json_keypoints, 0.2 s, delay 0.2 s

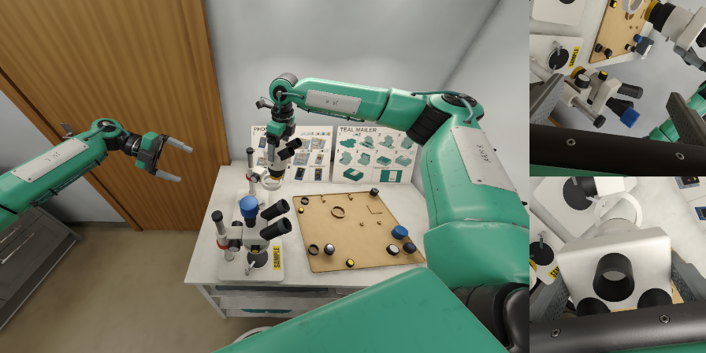R 630 -234 326, 2 2 -100, 66 -75 0, 98. L 647 95 326, -29 -81 -50, 9 -55 83, 110. Base. Camera 138 -26 690, 70 -22 -68, -30 -95 0
{"right": {"points": [627.8, -236.7, 445.7, 591.1, -189.9, 325.9, 668.8, -278.6, 325.5]}, "left": {"points": [681.8, 193.0, 386.5, 652.4, 59.8, 380.2, 640.8, 130.9, 272.0]}, "base": [0.0, 0.0, 0.000]}

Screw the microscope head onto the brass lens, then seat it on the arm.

{"right": {"points": [645.2, -226.7, 422.6, 612.0, -186.5, 302.5, 684.7, -262.1, 302.9]}, "left": {"points": [681.2, 193.1, 386.9, 651.8, 60.0, 380.7, 640.3, 131.1, 272.5]}}
